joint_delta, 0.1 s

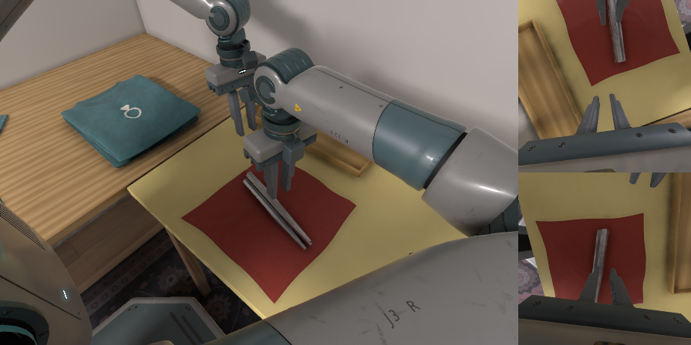R joints 91 29 -90 118 -90 89 9, 507 -78 862, 0 1 -100, 98 -18 0, 25. L joints 115 27 -122 105 112 -60 145, 582 101 880, -2 -13 -99, -98 18 0, 25. Torso joints 596. Base. Camera 224 -320 1343, 45 48 -76, 71 -71 -3

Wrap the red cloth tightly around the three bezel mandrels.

R494552502472499477419500 L484454509479498511527500 B500500500
